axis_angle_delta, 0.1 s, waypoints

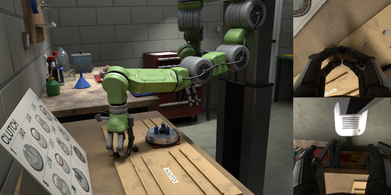R 150 -121 56, 0 0 -100, 0 100 0, 126, tips 18 -74 147, 18 74 147, -18 74 147, -18 -74 147. L 616 234 27, 0 0 -100, -70 -71 0, 15, tips 18 16 146, 18 -15 146, -18 -9 144, -18 10 144. Base. Camera 819 993 430, -36 -90 -26, -92 38 -4

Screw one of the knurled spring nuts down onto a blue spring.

right position: 0.0 0.0 0.0; rotation: -0.18 -0.98 0.03 0.1
left position: 0.0 0.0 0.0; rotation: -0.20 -0.17 -0.96 0.8; gripper: 0.0; thumb: 0.0 -0.5 -0.1; index: 0.0 0.7 -0.2; middle: 0.0 0.1 0.0; ring: 0.0 -0.1 0.0
base: 0.0 0.0 0.0
